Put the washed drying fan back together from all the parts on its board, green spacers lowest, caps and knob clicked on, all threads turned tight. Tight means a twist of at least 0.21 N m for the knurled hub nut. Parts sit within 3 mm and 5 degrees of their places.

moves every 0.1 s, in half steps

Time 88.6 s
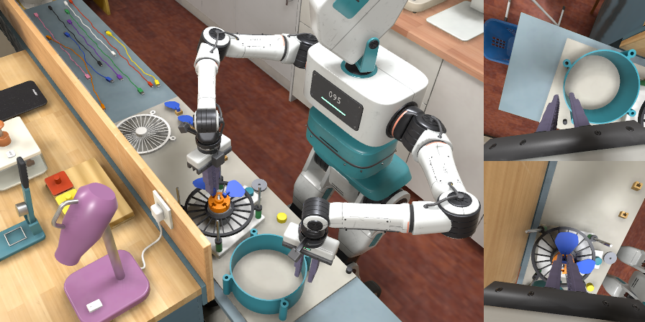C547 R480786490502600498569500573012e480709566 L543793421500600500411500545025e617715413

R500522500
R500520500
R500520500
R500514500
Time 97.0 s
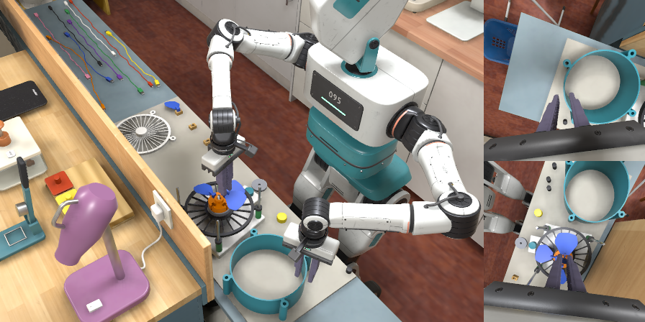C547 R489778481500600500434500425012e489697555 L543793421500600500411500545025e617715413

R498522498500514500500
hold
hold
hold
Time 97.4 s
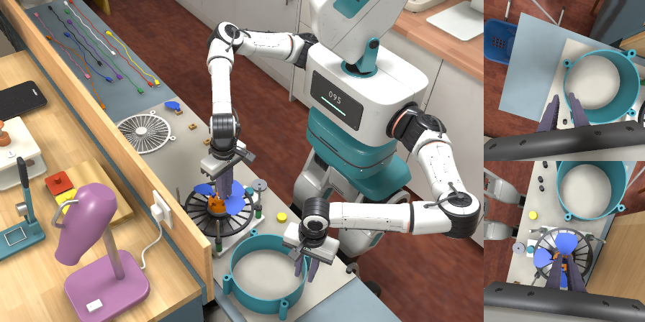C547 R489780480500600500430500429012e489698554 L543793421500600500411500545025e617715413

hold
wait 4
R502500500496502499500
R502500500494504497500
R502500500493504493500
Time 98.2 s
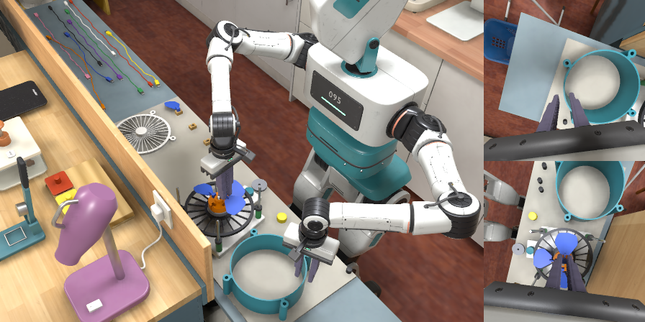C547 R489780480501600498429499430012e489698555 L543793421500600500411500545025e617715413

R502500498491504492500
R500500498493504493500
R502500500495504495500
hold
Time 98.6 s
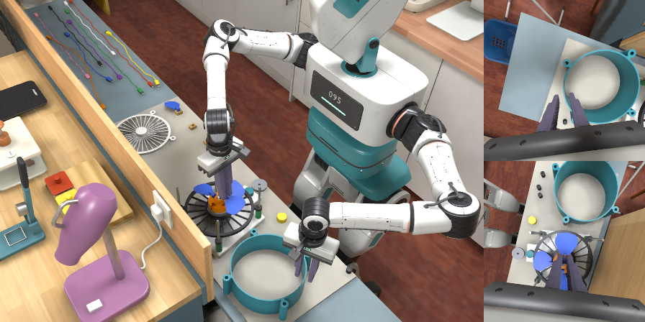C547 R490780480506600493426500432012e486699559 L543793421500600500411500545025e617715413

hold
hold
hold
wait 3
R500514500502498500500
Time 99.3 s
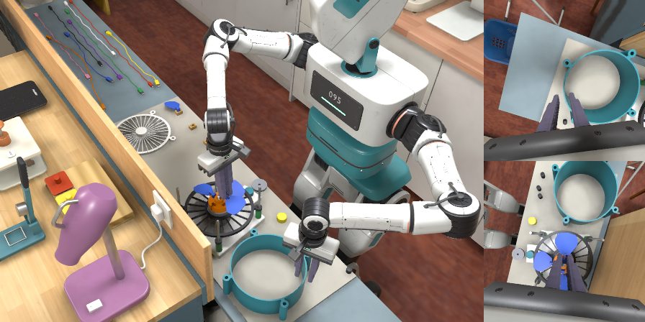C547 R490781480506600493427500432012e486699559 L543793421500600500411500545025e617715413

R498528498
R498530498
R500526500502500500500
R500524502
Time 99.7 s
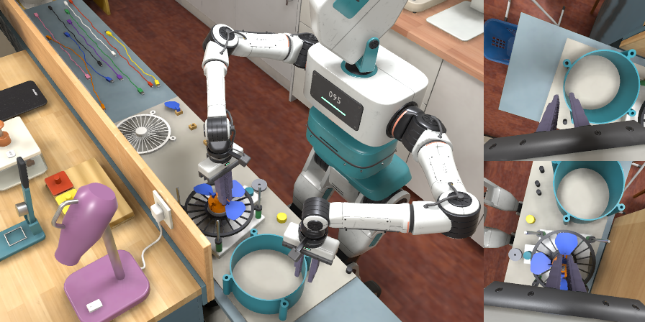C547 R490787480506600495427501432012e486702557 L543793421500600500411500545025e617715413

R500522500
R500522500
R500522500
R500512500
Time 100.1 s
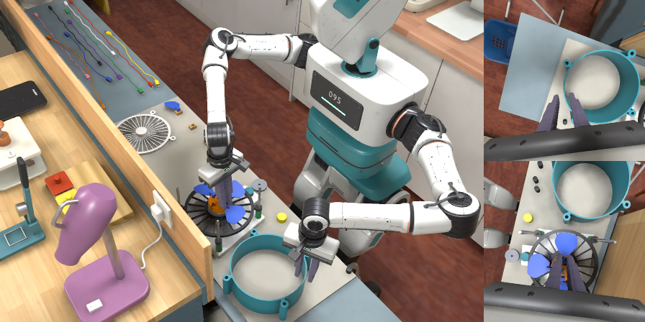C547 R490791480506600495427501432012e485704556 L543793421500600500411500545025e617715413

hold
hold
R500502500500500500510
R500502500500500500508
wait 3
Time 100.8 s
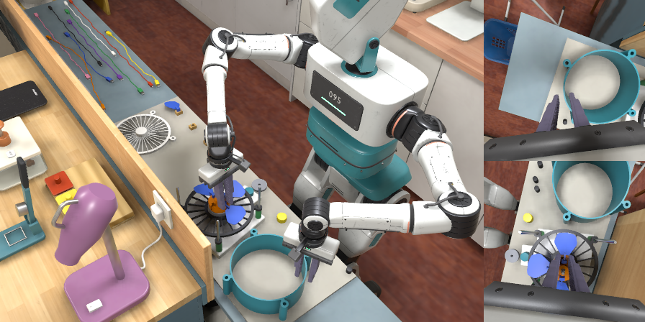C547 R490791480506600495427501432020e485704556 L543793421500600500411500545025e617715413

hold
R500490500
R500472500
R499448504500494502504
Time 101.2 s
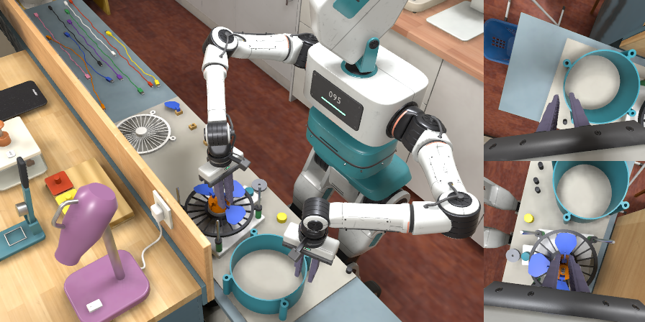C547 R490789480506600495427501432020e486703557 L543793421500600500411500545025e617715413

R496424507498482502500
R491420527498468502500
R479434557500454502500
R470458582499444504500
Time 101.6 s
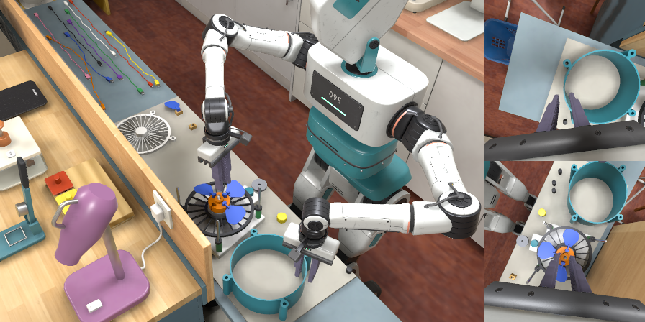C547 R487773487505600494445498416024e485697565 L543793421500600500411500545025e617715413

R465480595497440504500e480496594
R464496601498440502500e483506599
R464506603500440502500
R464514603499440504500
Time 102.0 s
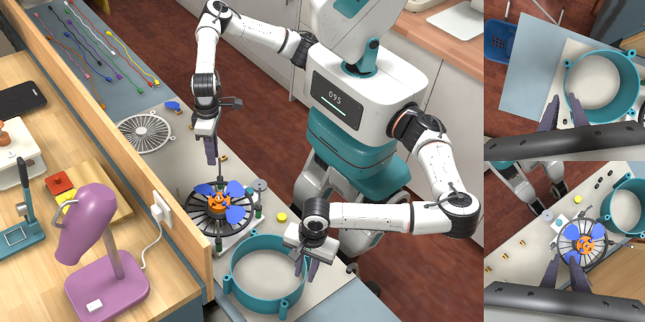C547 R479771509506600495488495401024e481698587 L543793421500600500411500545025e617715413

R464518601499438504500
R464520601499438504500
R464522601500440502500
R464524601500440502500
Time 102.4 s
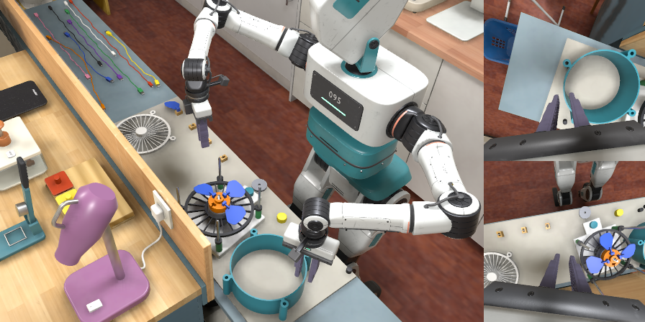C547 R472775529505600495529494405024e481706609 L543793421500600500411500545025e617715413

R464526599499438504500e521532582
R464528599499438504500e526532576
R463530597497438504500e530536573
R465532597498438502500
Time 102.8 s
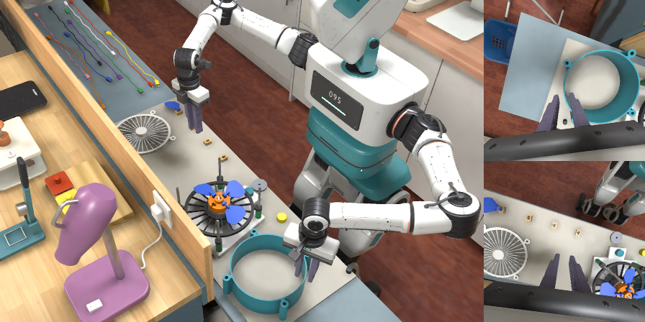C547 R463782554505600495573493432024e487714627 L543793421500600500411500545025e617715413

R464532599500440502500
R464532599499440504500
R465534597499438504500
R465534597499438504500
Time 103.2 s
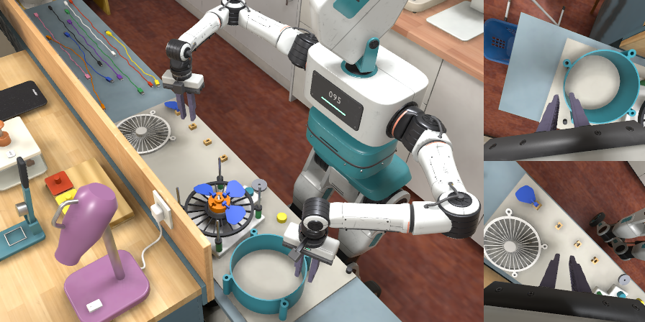C547 R455789576505600496596494473024e495723640 L543793421500600500411500545025e617715413

R465534597499438504500
R465536597500438502500
R463536595500438502500
R465536593499440504500
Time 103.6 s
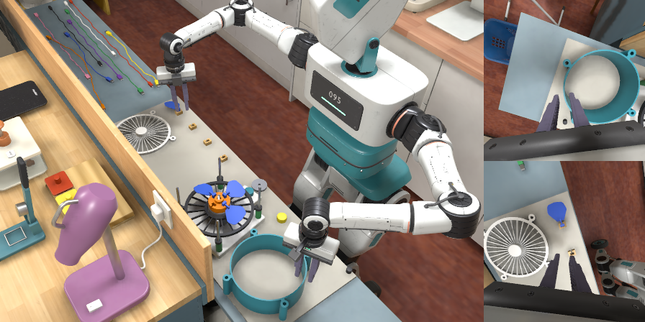C547 R447797597505600497598495519024e502728647 L543793421500600500411500545025e617715413

R468536592499440504500
R471532576500450502500
R479522553500464502500
R488512530500478502500
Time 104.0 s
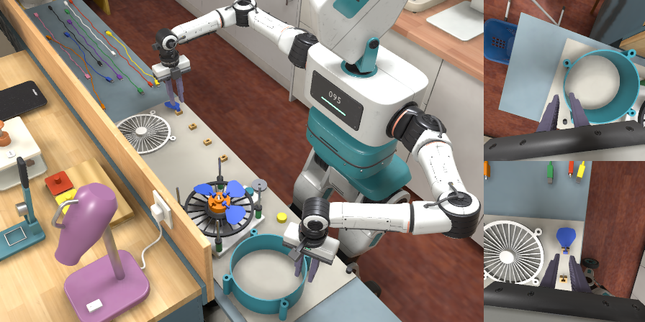C547 R441803613505600497586497551024e505729649 L543793421500600500411500545025e617715413

hold
R500500502
hold
hold
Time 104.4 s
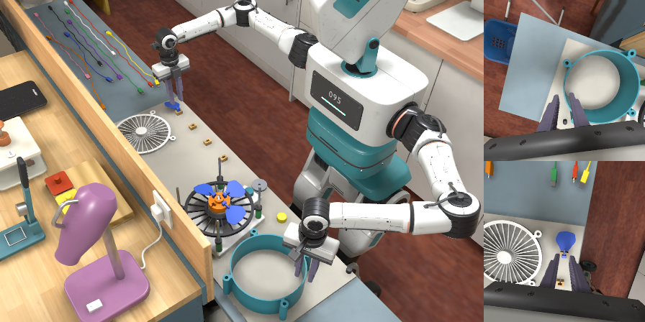C547 R441804615505600497582498557024e505730649 L543793421500600500411500545025e617715413

hold
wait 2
R500512498
R500524498500498500500
R500530500
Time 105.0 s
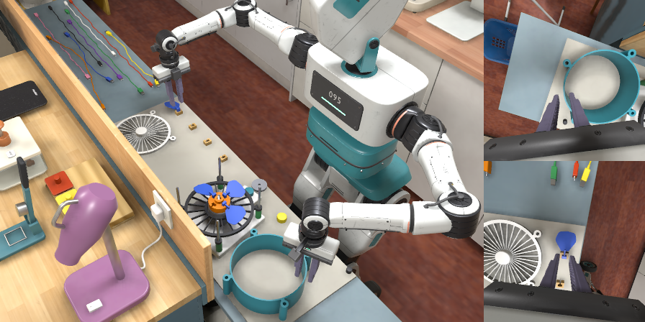C547 R441807615505600497582498557024e505730649 L543793421500600500411500545025e617715413

R500530500
R500528500
R500522500
R500512500
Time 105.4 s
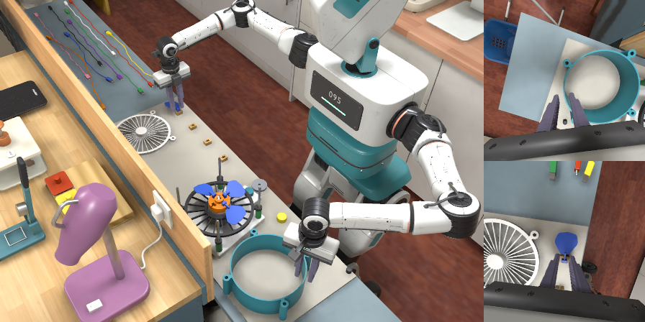C547 R441813615505600497582498557024e504730648 L543793421500600500411500545025e617715413

R500504500
hold
R500500500502500500476
hold
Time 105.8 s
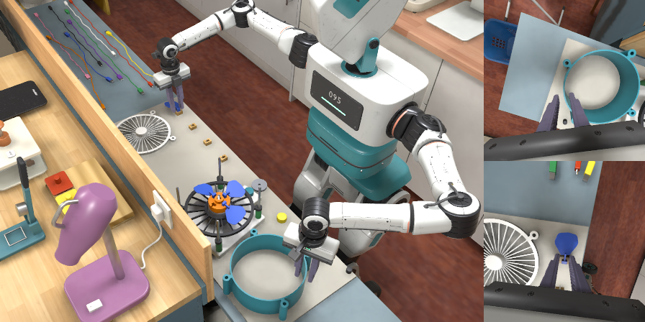C547 R441813615504600498582498557022e504730648 L543793421500600500411500545025e617715413

hold
hold
R498498500
R498484500
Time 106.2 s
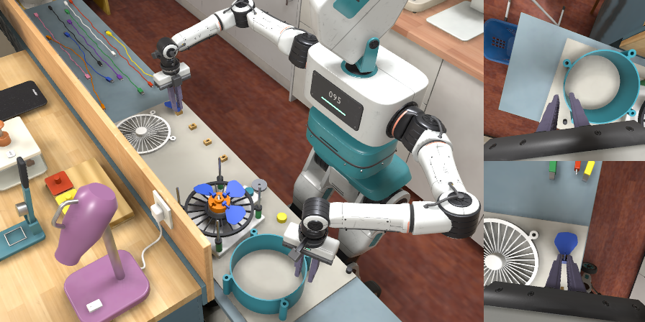C547 R441813615505600498582497557012e504730648 L543793421500600500411500545025e617715413

R498466498500498502500
R502446488500488502500
R507430475498478502500
R513428454498470500500
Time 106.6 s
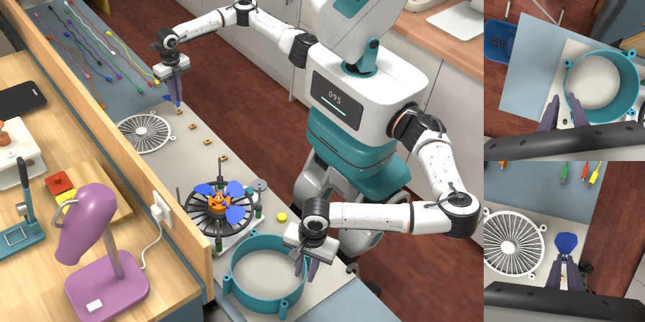C547 R441802612503600498577499564012e505729649 L543793421500600500411500545025e617715413

R519434432500466500500
R524444417500466500500
R526454409500466500500
R527462405498466502500e469474471 Le500500502
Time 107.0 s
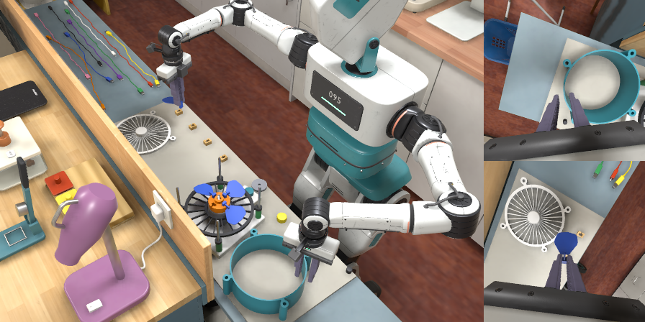C547 R447788592503600499554499584012e501727645 L543793421500600500411500545025e617715413

R529468406498466502500
R527470403498466502500
R529478402498464500500
R529482402498464500500
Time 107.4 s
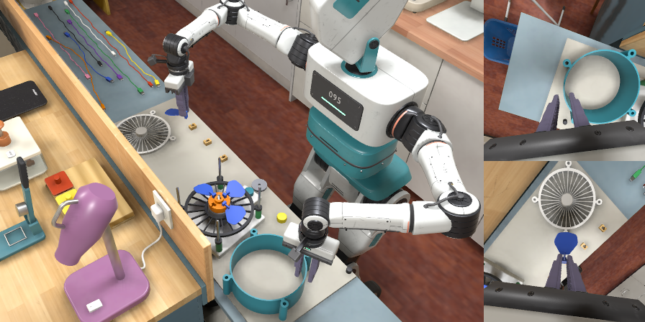C547 R453782571502600499530500596012e493720637 L543793421500600500411500545025e617715413

R527482401500466500500
R528484399500466500500e464466436
R528486399498466502500e467466430
R530488400498466502500e471470429
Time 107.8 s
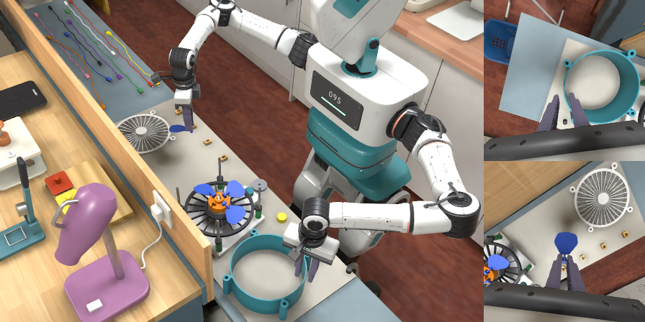C547 R460779549502600500503500600012e485713622 L543793421500600500411500545025e617715413

R530490400498466500500
R528492399498466502500
R528494399498466502500
R527494401498466502500
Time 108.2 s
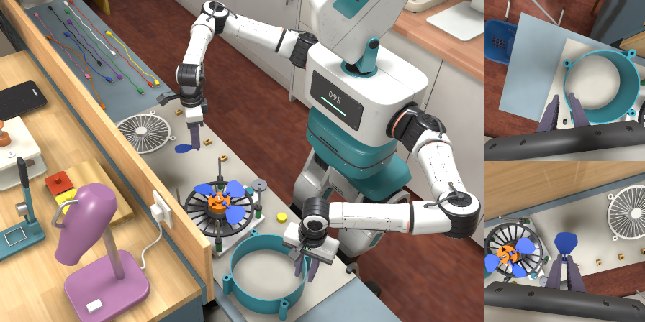C547 R466777526501600500477501597012e479708603 L543793421500600500411500545025e617715413

R529496402500466500500e491486409
R530498400500466502500e498484404
R528500399500466502500
R528502399498466502500
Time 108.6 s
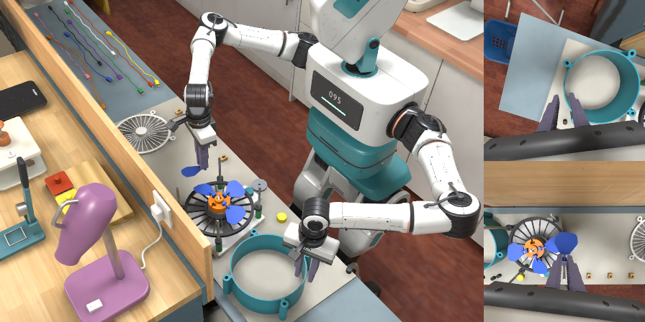C547 R473777504501600501452500588012e478706581 L543793421500600500411500545025e617715413

R527504401498466502500
R527508405498468502500
R526510411498470502500
R519514434500476502500
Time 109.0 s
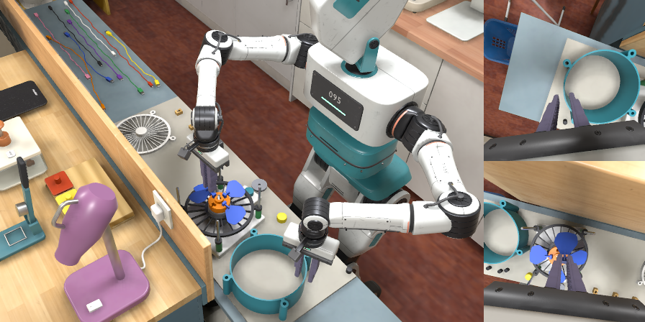C547 R479779484500600500432500574012e482708560 L543793421500600500411500545025e617715413

R510514461500484500500
R503508484
R501502496
hold
hold
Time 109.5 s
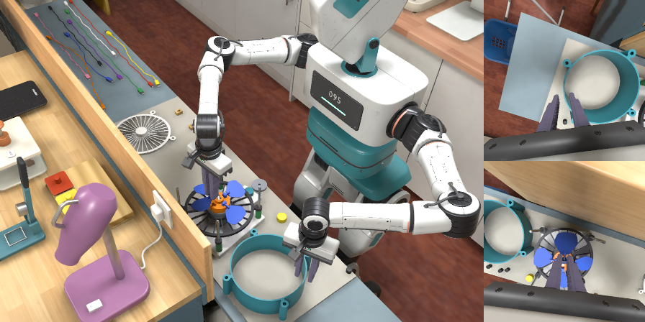C547 R480780480500600500429500570012e484710555 L543793421500600500411500545025e617715413

hold
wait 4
R500516500500500502500
R502530500
R502530502
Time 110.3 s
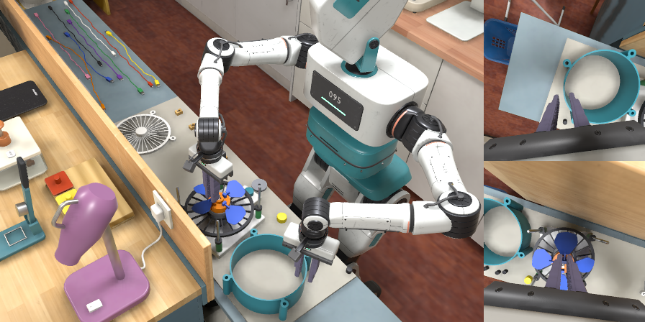C547 R480784480500600500429500570012e484711555 L543793421500600500411500545025e617715413

R500524502
R500524500
R500524500
R500522500
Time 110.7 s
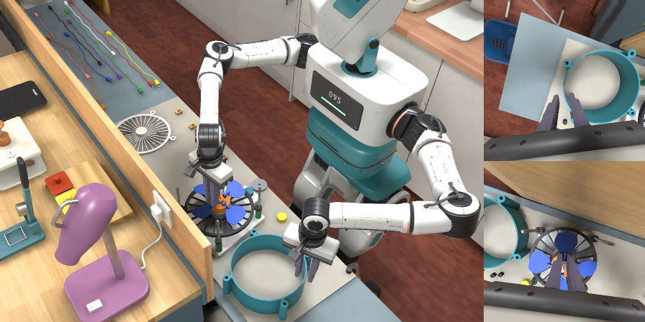C547 R480789481500600500429500570012e483714555 L543793421500600500411500545025e617715413

R500518500e500502502
R500512500
hold
hold
hold
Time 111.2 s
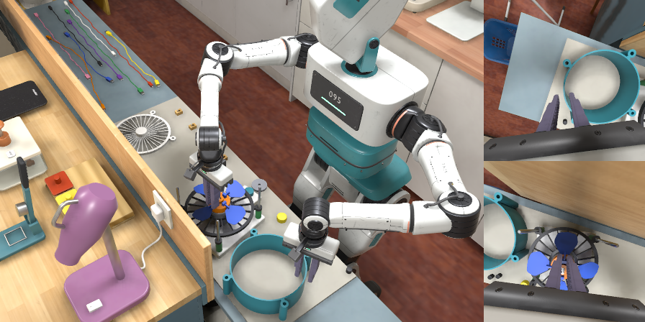C547 R480792480500600500429500570012e483715555 L543793421500600500411500545025e617715413

R500500500498500500510
R500500500498500500508
hold
hold
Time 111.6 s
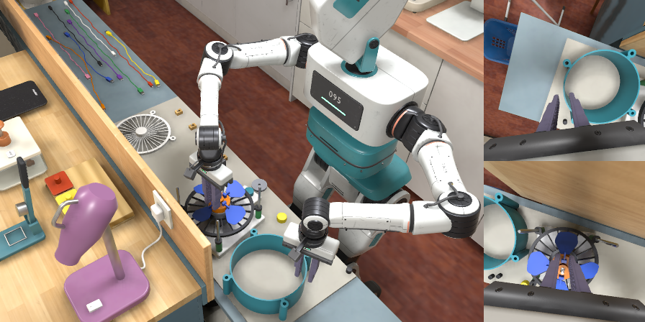C547 R480792481500600499429500570022e483715556 L543793421500600500411500545025e617715413

hold
hold
R500490500
R500474500
